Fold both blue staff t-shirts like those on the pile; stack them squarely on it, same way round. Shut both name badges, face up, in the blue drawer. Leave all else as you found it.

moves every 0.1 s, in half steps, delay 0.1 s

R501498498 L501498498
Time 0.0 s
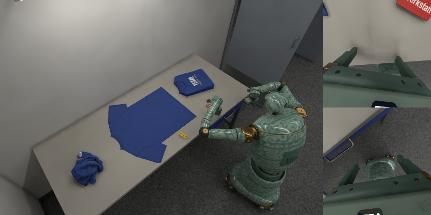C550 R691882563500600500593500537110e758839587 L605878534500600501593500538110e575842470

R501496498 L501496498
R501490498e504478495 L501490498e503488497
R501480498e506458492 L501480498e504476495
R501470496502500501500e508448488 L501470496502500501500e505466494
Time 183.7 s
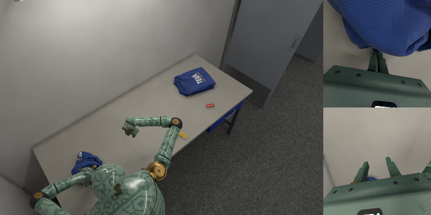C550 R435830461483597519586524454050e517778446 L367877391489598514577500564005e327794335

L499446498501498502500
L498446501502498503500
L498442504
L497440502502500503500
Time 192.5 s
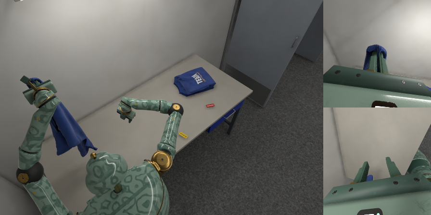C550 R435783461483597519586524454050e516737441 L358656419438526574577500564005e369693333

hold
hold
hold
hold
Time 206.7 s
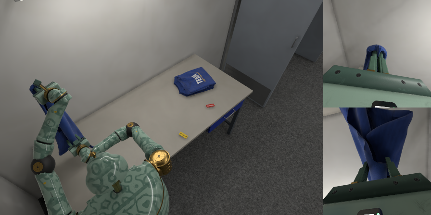C550 R353780424430521568430501428038e451765428 L344678434420525554556500583005e372703345

R500498500500500500490
R500500500500500500490
hold
hold
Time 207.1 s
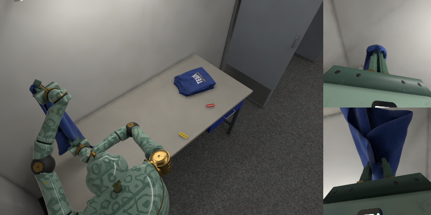C550 R353780424430521568430501428028e451765428 L344678434420525554556500583005e372703345

R501498499500500500490
R500498500500500500490
R500498500500500500491
R500498500500500500491
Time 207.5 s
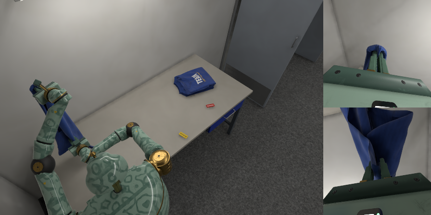C550 R353780425430521568430501428017e451765428 L344678434420525554556500583005e372703345

R500498500500500500495
hold
R500500500
hold
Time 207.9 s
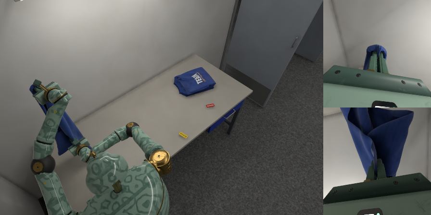C550 R353780425430521568430501428004e451765428 L344678434420525554556500583005e372703345

hold
hold
hold
hold
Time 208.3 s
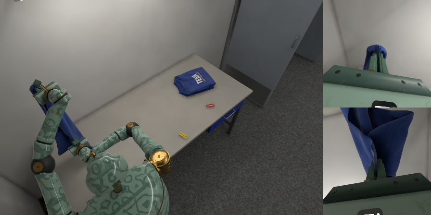C550 R353780425430521568430501428004e451765428 L344678434420525554556500583005e372703345

hold
hold
hold
hold
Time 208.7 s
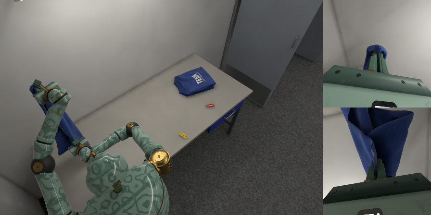C550 R353780425430521568430501428004e451765428 L344678434420525554556500583005e372703345

hold
hold
R523496517503500497500 L493504490499502499500
R546492533506498494500 L484512482497504497500
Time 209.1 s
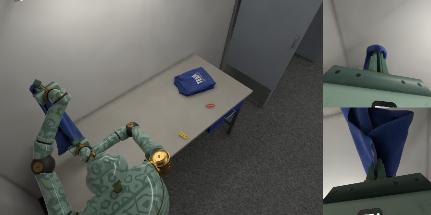C550 R354780426430521568430502428004e452765430 L343679433420526555557500582005e371704344

R553488540506496491500 L483516478497504497500
R550488537507498490500 L484516479499504499500
R549484536507498490500 L483516478499506499500e459506474
R547480535507498490500 L481516476500506497500
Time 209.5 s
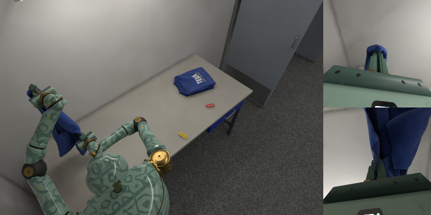C550 R365777435430523568433510427004e464761437 L339683429423528557560501580005e361706339

R544478535506498491500 L483514475499506496500
R543478533507498493500 L484516476
R541478532507498490500e547468518 L483518478499504499500
R540476531507498490500e548464516 L483518478497506497500
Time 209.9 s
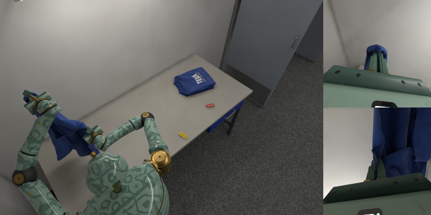C550 R375773442430524567435518426004e475755442 L336686424426530560563500578005e353708334

R537470531507498490500 L483518475497506497500
R536468529507498490500 L484520473497504497500
R536464529508498489500 L484520473497504497500
R536458529508498489500 L484520473496506496500
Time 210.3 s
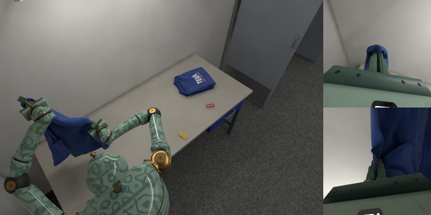C550 R383766449431526568438527426004e485748444 L332691419429533562566500575005e346711328

R534454528507496487500 L484522471496506496500
R532450528507496487500 L484522471497504497500
R531446525508498489500 L484520471497504497500
R530444524508498489500 L485522472497506494500
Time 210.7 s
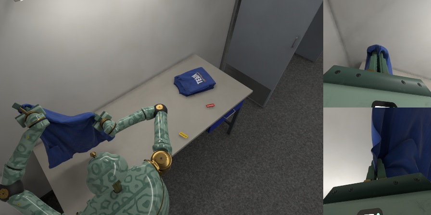C550 R390755455432528567443536427004e495740444 L328696413432536564569501572005e340715322

R529444522508498489500 L487524473497506494500
R526444522508498489500 L488522475497504497500
R523444519508496489500 L491522477497504497500
R520444517508496489500 L493522482496506496500
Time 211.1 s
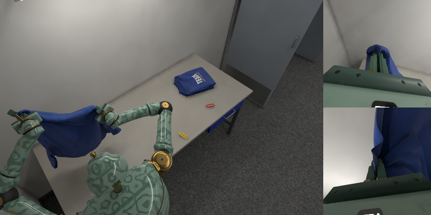C550 R395743459433530567448545428004e501733443 L325701407436539566572500570005e336719315

R517444514507496487500 L496522485496506496500
R516444512508496486500 L496522485497504497500
R514444511508496486500 L496522485497504497500
R511442511508496486500 L497520486496504496500
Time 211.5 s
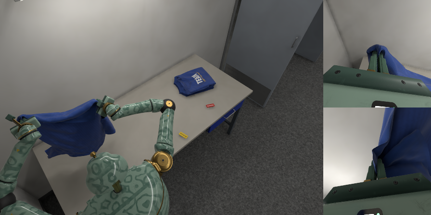C550 R399732462434533567455554429004e504727442 L324706404440542567575500567005e333722311

R509440511508496486500 L497522489
R509440511508496486500 L498522490497502497500
R507440510508494486500e497466489 L500522492496504496500
R504444507508494486500e496464487 L500520492496504496500
